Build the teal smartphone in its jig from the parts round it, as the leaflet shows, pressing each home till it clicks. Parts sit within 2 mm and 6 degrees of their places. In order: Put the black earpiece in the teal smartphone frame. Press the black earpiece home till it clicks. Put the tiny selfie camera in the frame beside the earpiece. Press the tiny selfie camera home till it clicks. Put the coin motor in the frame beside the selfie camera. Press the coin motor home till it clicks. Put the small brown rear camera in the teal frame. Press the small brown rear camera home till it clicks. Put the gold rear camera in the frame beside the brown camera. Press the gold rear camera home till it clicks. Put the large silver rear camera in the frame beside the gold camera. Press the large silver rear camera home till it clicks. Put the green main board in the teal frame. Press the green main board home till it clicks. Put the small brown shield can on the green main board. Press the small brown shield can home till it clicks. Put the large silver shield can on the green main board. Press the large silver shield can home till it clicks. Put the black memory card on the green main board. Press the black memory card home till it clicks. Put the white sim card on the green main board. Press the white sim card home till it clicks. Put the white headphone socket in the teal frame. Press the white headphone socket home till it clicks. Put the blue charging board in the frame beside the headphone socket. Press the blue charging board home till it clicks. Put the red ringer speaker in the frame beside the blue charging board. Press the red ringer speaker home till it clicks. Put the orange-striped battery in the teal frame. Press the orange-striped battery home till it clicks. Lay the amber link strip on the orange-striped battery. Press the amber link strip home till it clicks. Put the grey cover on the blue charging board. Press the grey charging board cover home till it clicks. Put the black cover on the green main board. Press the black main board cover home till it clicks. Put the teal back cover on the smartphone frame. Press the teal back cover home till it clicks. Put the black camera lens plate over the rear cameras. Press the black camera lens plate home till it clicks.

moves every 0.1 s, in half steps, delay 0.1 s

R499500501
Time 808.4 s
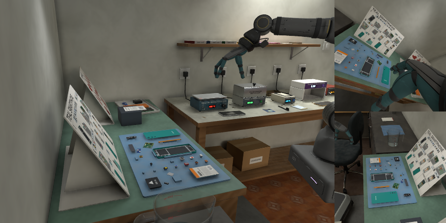C518 R563539484500600500400500507080t513490603i518589604m503590605e660505456

B503497504
B509490513
B519481525
B529472537
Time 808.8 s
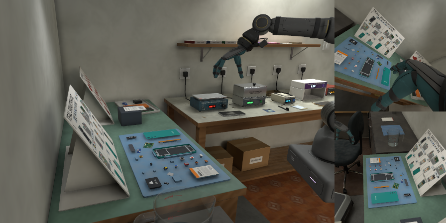C518 R560538483500600500400500505080t513490603i518589604m503590605e659505457

B538465548
B543459556
B547456561
B549455563
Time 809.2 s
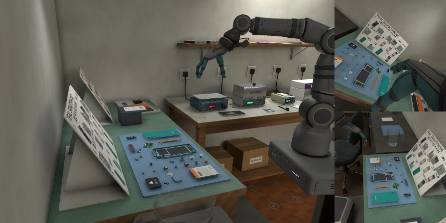C518 R542539483500600500400500491080t513490603i518589604m503590605e645505470

B548456561
B544459557
B538464549
B530471539
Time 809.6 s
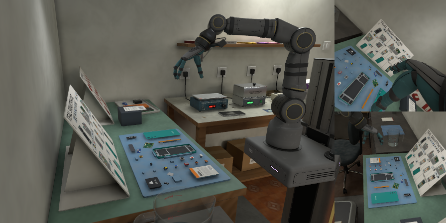C518 R520539479500600500403500474080t513490603i518589604m503590605e625505483

B520480527
B510490515
hold
hold
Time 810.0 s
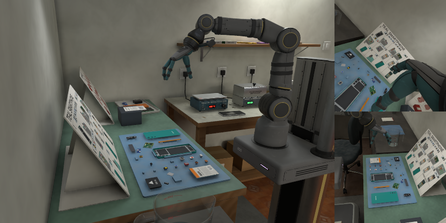C518 R512539476500600500405500467080t513490603i518589604m503590605e614505488

hold
hold
hold
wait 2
Ri499500500m500492500
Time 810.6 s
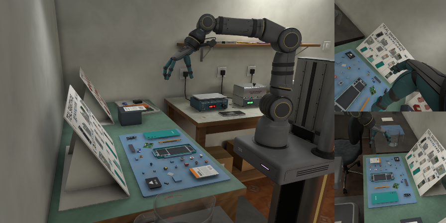C518 R513539475500600500405500467080t513490603i518589604m503590605e614505488

Ri497500500m500471494
Ri496500500m501453476
Ri496500500m502457464
Rm502475466
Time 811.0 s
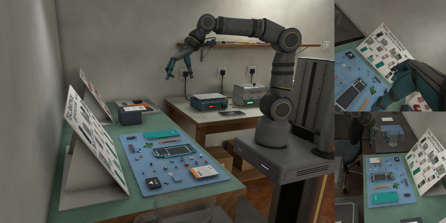C518 R513539475500600500405500467068t513490603i515589604m503552592e614505488

hold
hold
Rm500500495
hold
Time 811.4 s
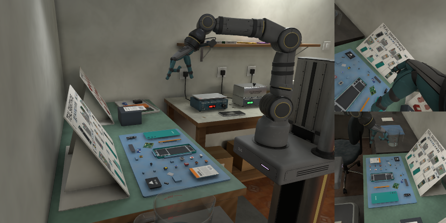C518 R513539475500600500405500467060t513490603i513588604m505536565e614505488

R497508497503498497500
R494524494510492493500
R491546489517486486500
R489572483525476477500
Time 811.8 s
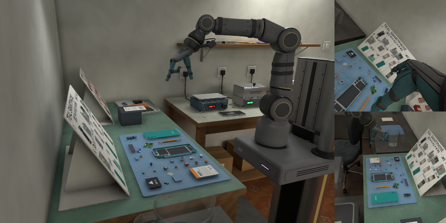C518 R513541475502600503406503466060t513489603i513588604m505537562e613505488

R487598479531468469500
R489620477535458462500e418512494
R493636476537448458500e405518502
R499644479534440452500e394528513
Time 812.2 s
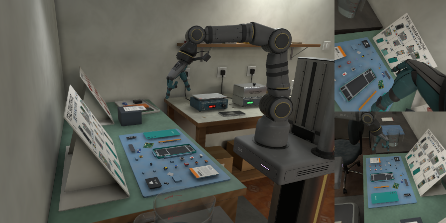C518 R511556472516596522416525452060t513489603i513588604m505537562e604505486

R506646480527432450500e387538526
R511640480518426450500e384552540
R513628482507422453500e387564557
R511608483496422459500e394574572
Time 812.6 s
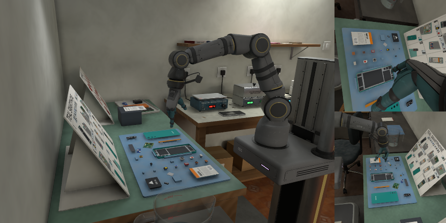C518 R513579469529585545450553432060t513489603i513588604m505537562e586511489

R504584487482426468500e407584588
R496558493470434479500e424592599
R484532504462446490500e442600609
R472506520456464501500e463602613
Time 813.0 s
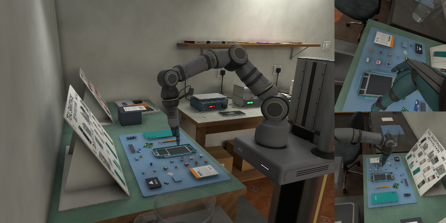C518 R513593468525584548491552415060t513489603i513588604m505537562e570523502

R460484540453480510500e482604615
R453468558453498518500e500602610
R452456576456510521500e514598602
R453452592459520524500e526592590
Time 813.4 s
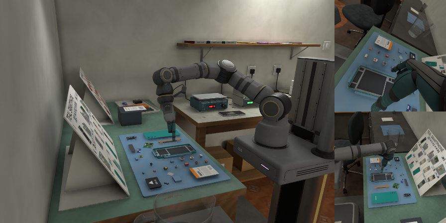C518 R507591473515595528499529404060t513489603i513588604m505537562e566540520

R458452599463524523500e531582576
R466458599469524523500e533572564
R476464589476522518500e533558549
R486474574483518514500e528544537
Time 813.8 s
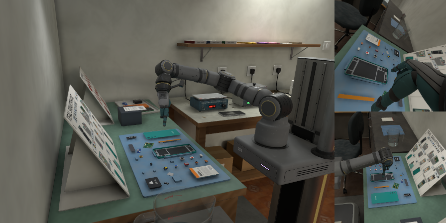C518 R500584488505600507485508401060t513489603i513588604m505537562e570553533

R492482551489514509500e520526523
Re511512511
R497496511
hold
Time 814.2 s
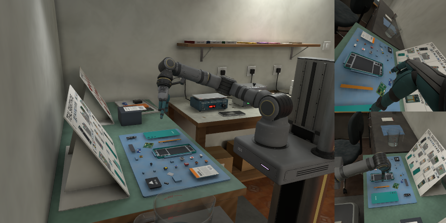C518 R499581496500600500477500403060t513489603i513588604m505537562e574559538

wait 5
R500498497
hold
hold
R499500499
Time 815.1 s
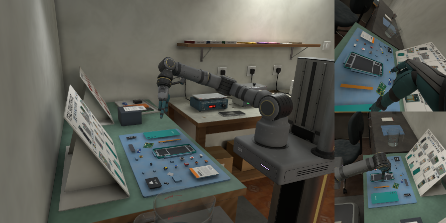C518 R499581496500600500477500403060t513489603i513588604m505537562e574559538

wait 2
R503504492500508500500t500505501i500495501
R506506483500516500500t500509500i500490496
R508512472500528500500t500511496i500488492
R511514463500536500500t500513489i500491489
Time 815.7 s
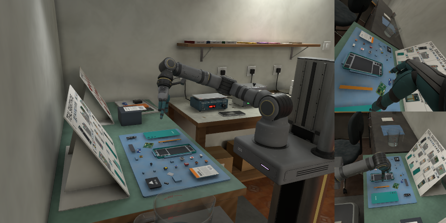C518 R499582495500600500474500403053t513494604i513582606m505537562e575559539

R514518458499542501500t500512487i500491488e534498523
R515520456499544501500t500511490i500490493
R515520456497546500500t501511495i501489497
R514520455499546499500t501510498i501490499
